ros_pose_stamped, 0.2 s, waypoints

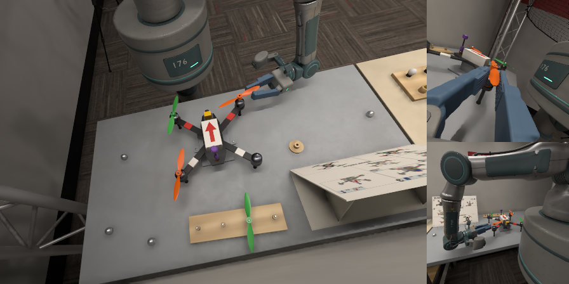R 375 160 109, -1 -100 6, -99 1 13, 17. Base. Camera 790 -118 684, -45 10 -89, 45 89 -12
pose: {position: {x: 0.3753, y: 0.1604, z: 0.1086}, orientation: {x: 0.514, y: -0.453, z: 0.479, w: 0.550}}
gripper: {position: 0.0173}
base: {forward: 0.0000, left: 0.0000, turn_left: 0.000}

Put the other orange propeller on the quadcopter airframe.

pose: {position: {x: 0.3760, y: 0.1600, z: 0.1033}, orientation: {x: 0.514, y: -0.453, z: 0.478, w: 0.550}}
gripper: {position: 0.0137}
base: {forward: 0.0001, left: 0.0001, turn_left: 0.000}
